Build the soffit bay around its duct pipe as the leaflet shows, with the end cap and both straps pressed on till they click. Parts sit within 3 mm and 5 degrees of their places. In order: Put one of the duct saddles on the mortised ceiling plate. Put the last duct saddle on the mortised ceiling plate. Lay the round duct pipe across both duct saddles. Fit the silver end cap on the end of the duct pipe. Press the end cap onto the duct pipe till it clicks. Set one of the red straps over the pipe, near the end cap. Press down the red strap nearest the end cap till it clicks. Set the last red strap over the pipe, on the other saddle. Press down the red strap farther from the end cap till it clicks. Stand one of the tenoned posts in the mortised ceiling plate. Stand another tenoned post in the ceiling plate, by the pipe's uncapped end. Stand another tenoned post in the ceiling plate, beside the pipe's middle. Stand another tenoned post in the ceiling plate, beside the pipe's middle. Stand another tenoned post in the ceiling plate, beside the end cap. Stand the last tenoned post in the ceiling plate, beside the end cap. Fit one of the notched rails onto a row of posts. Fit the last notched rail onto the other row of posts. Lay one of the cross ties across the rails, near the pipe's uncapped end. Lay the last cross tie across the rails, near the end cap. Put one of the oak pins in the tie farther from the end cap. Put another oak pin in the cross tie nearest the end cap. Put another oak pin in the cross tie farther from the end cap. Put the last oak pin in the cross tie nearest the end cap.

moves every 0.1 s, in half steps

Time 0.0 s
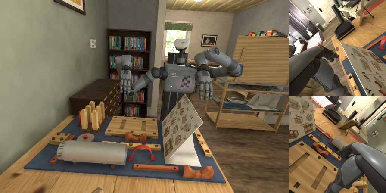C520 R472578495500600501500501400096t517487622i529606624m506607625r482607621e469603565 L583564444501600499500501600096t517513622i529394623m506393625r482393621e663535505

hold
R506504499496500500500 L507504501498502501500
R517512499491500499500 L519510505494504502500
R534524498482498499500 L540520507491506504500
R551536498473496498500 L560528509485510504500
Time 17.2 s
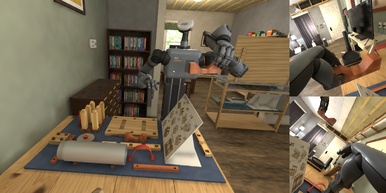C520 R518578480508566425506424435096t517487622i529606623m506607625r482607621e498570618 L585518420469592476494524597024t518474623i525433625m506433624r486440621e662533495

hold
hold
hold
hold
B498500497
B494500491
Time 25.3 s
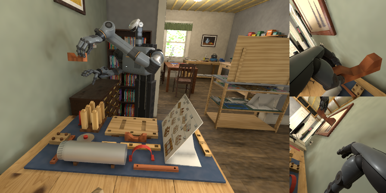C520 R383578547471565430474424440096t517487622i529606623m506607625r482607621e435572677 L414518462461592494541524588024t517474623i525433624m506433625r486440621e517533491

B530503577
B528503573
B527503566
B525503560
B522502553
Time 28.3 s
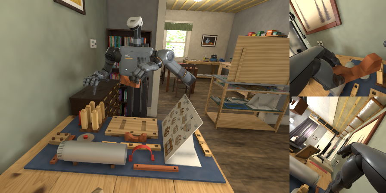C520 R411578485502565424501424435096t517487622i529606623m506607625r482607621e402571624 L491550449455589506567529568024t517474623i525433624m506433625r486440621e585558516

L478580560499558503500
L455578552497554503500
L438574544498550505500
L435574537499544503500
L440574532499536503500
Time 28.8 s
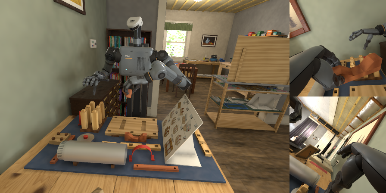C520 R411578485502565424501424435096t517487622i529606623m506607625r482607621e402571624 L478571462460588524590532530024t517474623i525433624m506433625r486440621e578566516

L448578527499528503500
L459580520499524503500
L468580516500518500500
L473582514500514500500
L481580511498510501500
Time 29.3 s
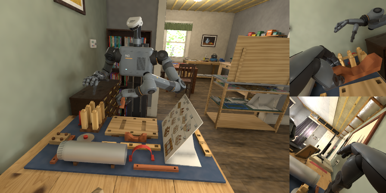C520 R411578485502565424501424435096t517487622i529606623m506607625r482607621e402571624 L468593467464588531593534513024t517474623i525433624m506433625r486440621e569573516

L486578508498508501500
L491576504500506500500
L494576502
L496574502
L498572501
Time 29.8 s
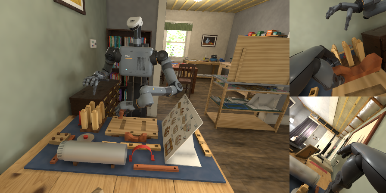C520 R411578485502565424501424435096t517487622i529606623m506607625r482607621e402571624 L466614468465588532594534509024t517474623i525433624m506433625r486440621e563578518

L500570500
L500568500
L500556500
L500542500
L500522500
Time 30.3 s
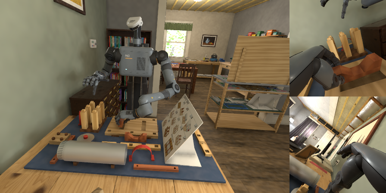C520 R411578485502565424501424435096t517487622i529606623m506607625r482607621e402571624 L466629468465588532594534509024t517474623i525433624m506433625r486440621e559582520

hold
hold
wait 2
L503502501500506496500
L504504500501512493500
L502504499501512491500
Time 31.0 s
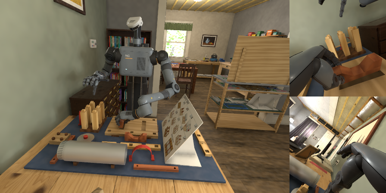C520 R411578485502565424501424435096t517487622i529606623m506607625r482607621e402571624 L467630468469589534595531506024t517474623i525433624m506433625r486440621e558581518

L502504499501512491500t503472490i499517495m500512495
L502506499
L503510501501502497500
L501510502502500499500
L501506502504500500500
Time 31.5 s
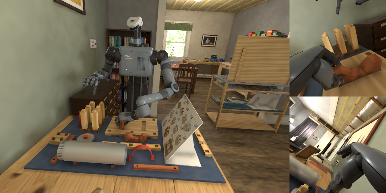C520 R411578485502565424501424435096t517487622i529606623m506607625r482607621e402571624 L467632468474590536596527501024t516474623i525433625m506433624r486440621e556580516

L501504502504502500500
L502504499504502498500
L502502499503502497500
L502502499501502493500
L496502500499502487500
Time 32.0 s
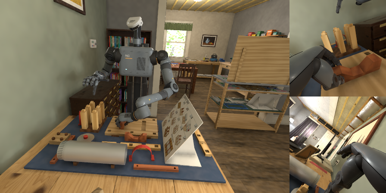C520 R411578485502565424501424435096t517487622i529606623m506607625r482607621e402571624 L468633468477589539597525500024t516474623i525433625m506433624r486440621e554579515

L493504499499500483500
L493508499499500483500
L494512501499498487500
L496512502
L498510501
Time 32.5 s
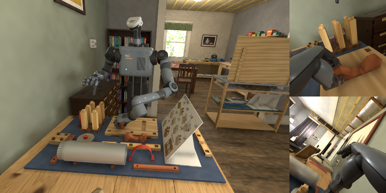C520 R411578485502565424501424435096t517487622i529606623m506607625r482607621e402571624 L466635468487592538599513501024t516474623i525433625m506433624r486440621e552578512

hold
L502504499
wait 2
Lt502486497i500509498m500506498
Lt499500500i500501500m500501500
Lt500501500i500499500m500499500r500499500
Lt500501500i500498500m500498500r500498500
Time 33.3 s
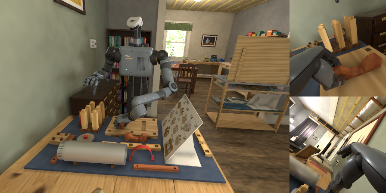C520 R411578485502565424501424435096t517487622i529606623m506607625r482607621e402571624 L466636468487592538599513501027t516476623i525432625m506432625r486439621e552578512

Lt500501500i500498500m500498500r500497500
Lt500502500i500498500m500498500r500496500
Lt500508500i501492500m500492500r499488500
Lt500508500i501492500m500491500
Lm500494500r499490500
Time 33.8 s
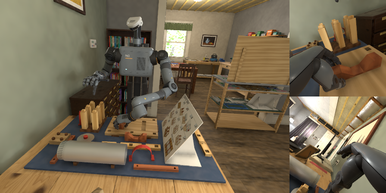C520 R411578485502565424501424435096t517487622i529606623m506607625r482607621e402571624 L466636468487592538599513501042t516482623i526424625m506424625r485428621e552578513

Lr499493500
hold
Lt501500500r500498500
L500490500
L500476500
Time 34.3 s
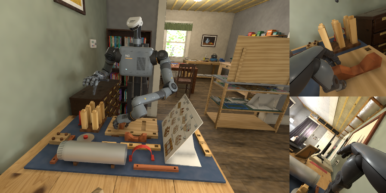C520 R411578485502565424501424435096t517487622i529606623m506607625r482607621e402571624 L466635468487592538599513501046t517485623i526422625m506422625r485422621e552578512

L497460497500498500500
L494446492497492499500
L482446477496480495500e516486491
L467464458492464492500
L453480442490454491500
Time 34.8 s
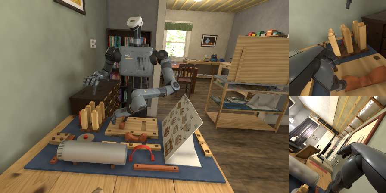C520 R411578485502565424501424435096t517487622i529606623m506607625r482607621e402570624 L462624462485593533598510516046t517484623i526422625m506422625r485422621e555575511

L450486439488450492500
L455488441488448492500
L464490446490446491500
L478492453489446490500
L494490461489448490500
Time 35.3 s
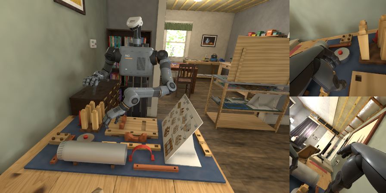C520 R411578485502565424501424435096t517487622i529606623m506607625r482607621e402570624 L452621446482597515581506559046t517484623i526422625m506422625r485422621e548577510

L513492470491448489500
L529492481492446486500
L548494490494446485500
L563492499496448486500
L575498502498448486500
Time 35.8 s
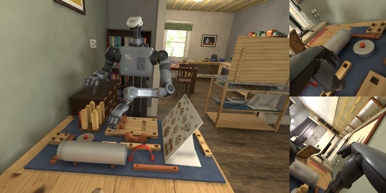C520 R411578485502565424501424435096t517487622i529606623m506607625r482607621e402570624 L462618441489599502544503590046t517484623i526422625m506422625r485422621e548583518

L581506506497446484500
L575522507498452486500
L561542506499462487500
L541550504501474491500
L520546502502486495500
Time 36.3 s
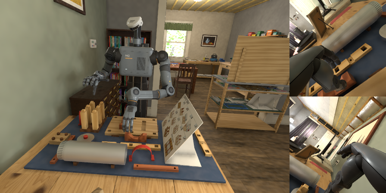C520 R411578485502565424501424435096t517487622i529606623m506607625r482607621e402570624 L479625443499600498508502600046t517484623i526422625m506422625r485422621e550588526

L507532501501494497500
L503514501
hold
hold
L501510502501500497500
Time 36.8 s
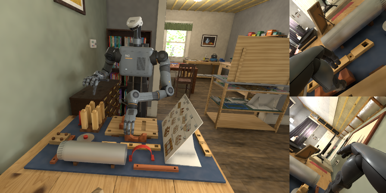C520 R411578485502565424501424435096t517487622i529606623m506607625r482607621e402570624 L480629443500600498505502600046t517484623i526422625m506422625r485422621e549588527

L498520505
L497528503502500499500
L499532503502500499500
L499530503
L498524501
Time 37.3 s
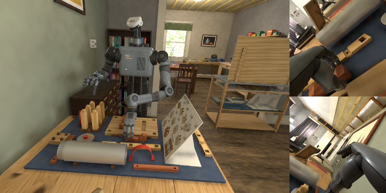C520 R411578485502565424501424435096t517487622i529606623m506607625r482607621e402570624 L480636444502600500505500600046t517484623i526422625m506422625r485422621e548589528

L500514500
hold
hold
hold
Lt500494500i499506500m500506500r501506500
Lt500489500i499512500m500511500r501511500
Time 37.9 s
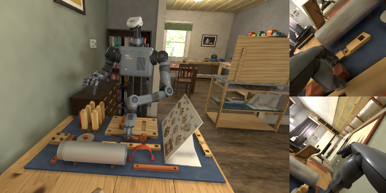C520 R411578485502565424501424435096t517487622i529606623m506607625r482607621e402570624 L480638444502600500505500600040t517482623i526425625m506425625r485425621e548589528

Lt500488500i499513500m500512500r501512500
Lt500490500i499507500m500511500r501511500
Lt500502500m500501500
Lt501490497i499508497m500502498
Lt502478493i499514495m500505497
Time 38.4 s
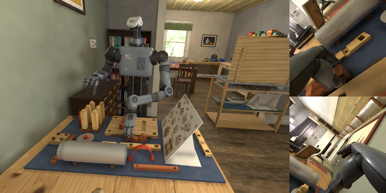C520 R411578485502565424501424435096t517487622i529606623m506607625r482607621e402570624 L480638444502600500505500600026t517476623i525434625m506433625r486438621e548589528

Lt503469489i499517494m500508497
L500490500m500508497r500505498
L500474500t504470490i498519494m500510497r501507498e508496492
L502452504500504500500t504471490e516494491
L507430512498510501500e524492496
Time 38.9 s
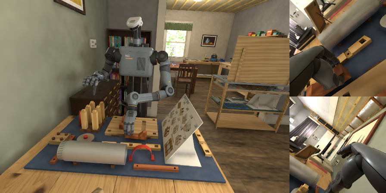C520 R411578485502565424501424435096t517487622i529606623m506607625r482607621e403571624 L480630444502600499507501600024t517475623i525434625m506434625r486438622e549589527

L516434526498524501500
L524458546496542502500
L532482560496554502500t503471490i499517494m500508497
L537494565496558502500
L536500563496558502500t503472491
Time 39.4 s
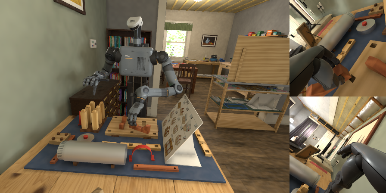C520 R411578485502565424501424435096t517487622i529606623m506607625r482607621e402570624 L487622458499600495548504588024t517475623i525435625m506434625r486438622e568585534

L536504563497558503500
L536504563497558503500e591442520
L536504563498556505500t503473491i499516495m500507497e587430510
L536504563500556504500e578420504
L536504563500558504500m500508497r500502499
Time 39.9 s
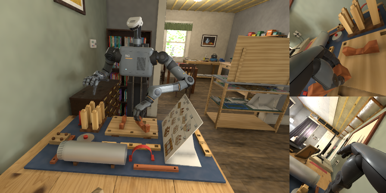C520 R411578485502565424501424435096t517487622i529606623m506607625r482607621e402571624 L496623475494600495586508551024t516475623i525434625m506433625r487444620e591569539

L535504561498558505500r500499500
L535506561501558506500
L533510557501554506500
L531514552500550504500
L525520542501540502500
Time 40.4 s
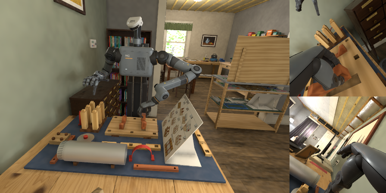C520 R411578485502565424501424435096t517487622i529606623m506607625r482607621e402570624 L505626491488599498599512504024t516474623i525434625m506433625r486443620e602547535

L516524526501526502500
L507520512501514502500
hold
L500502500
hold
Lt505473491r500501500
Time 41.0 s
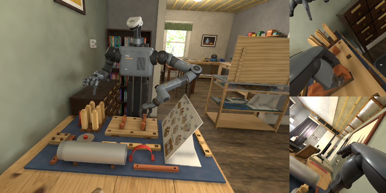C520 R411578485502565424501424435096t517487622i529606623m506607625r482607621e402570624 L506629493487599500599513495024t516474623i525434625m506433625r486443620e602547534

hold
L503502501500498500500
L503502501498496501500
L503502501499496503500r500499500
L501502502499498503500
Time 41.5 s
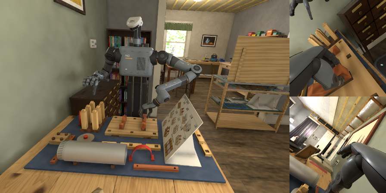C520 R411578485502565424501424435096t517487622i529606623m506607625r482607621e402570624 L506630494486599499599514497024t516474623i525434625m506433625r487443620e602546535

L502502499498498501500
L503502501498496501500
L501502502497496503500
L501504502
L500508500
